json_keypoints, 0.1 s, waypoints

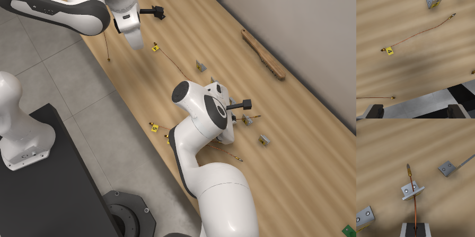R 713 -63 50, 51 -31 -80, -52 -86 0, 2. L 590 328 211, 7 -6 -100, -33 -94 3, 80. Camera 402 -320 954, 16 37 -91, 83 -55 -8
{"right": {"points": [651.9, -25.3, 146.0, 719.1, -53.1, 49.9, 707.8, -71.9, 49.9]}, "left": {"points": [581.6, 334.7, 330.3, 573.2, 280.8, 212.3, 605.9, 375.2, 209.2]}}

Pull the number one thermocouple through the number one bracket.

{"right": {"points": [654.1, -17.7, 135.6, 721.2, -47.8, 39.9, 706.7, -69.2, 39.9]}, "left": {"points": [581.6, 334.8, 330.3, 573.1, 280.8, 212.4, 605.8, 375.3, 209.2]}}
